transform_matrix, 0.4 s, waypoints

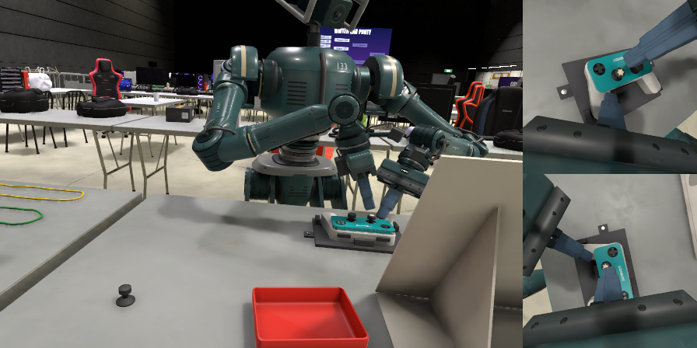R 443 38 89, 8 34 -94, 97 -23 0, 0. L 409 92 49, 26 -53 -80, -72 -66 20, 0. Base. Camera 1092 -288 330, -95 14 -27, 13 99 5
right matrix: 0.215 0.973 0.080 0.443 0.910 -0.230 0.345 0.038 0.354 -0.002 -0.935 0.089; gripper: 0.000
left matrix: 0.641 -0.720 0.265 0.409 -0.525 -0.664 -0.533 0.092 0.559 0.203 -0.804 0.049; gripper: 0.000
base: 0.000 0.000 0.000

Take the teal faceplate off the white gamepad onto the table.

right matrix: 0.216 0.973 0.078 0.443 0.910 -0.229 0.344 0.038 0.353 -0.003 -0.936 0.089; gripper: 0.057
left matrix: 0.643 -0.719 0.262 0.409 -0.526 -0.664 -0.531 0.092 0.556 0.204 -0.806 0.048
